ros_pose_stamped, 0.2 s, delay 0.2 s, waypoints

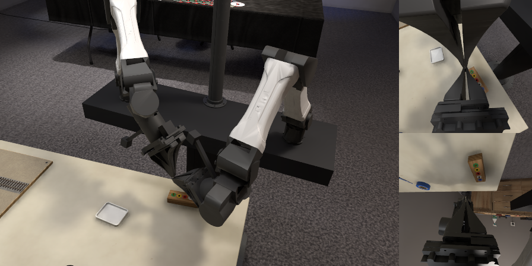R 406 39 116, 22 68 -70, -96 26 -4, 1. L 411 56 104, -18 -74 -64, -97 25 -3, 3. Camera 917 296 679, -75 -27 -61, -37 93 3
right_pose: {position: {x: 0.4062, y: 0.0392, z: 0.1159}, orientation: {x: -0.565, y: 0.727, z: 0.221, w: 0.321}}
right_gripper: {position: 0.0013}
left_pose: {position: {x: 0.4110, y: 0.0556, z: 0.1035}, orientation: {x: 0.550, y: -0.721, z: 0.268, w: 0.326}}
left_gripper: {position: 0.0029}

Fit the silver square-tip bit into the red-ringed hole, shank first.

right_pose: {position: {x: 0.4055, y: 0.0392, z: 0.1158}, orientation: {x: -0.565, y: 0.727, z: 0.221, w: 0.321}}
right_gripper: {position: 0.0003}
left_pose: {position: {x: 0.4117, y: 0.0552, z: 0.1038}, orientation: {x: 0.551, y: -0.720, z: 0.266, w: 0.327}}
left_gripper: {position: 0.0159}
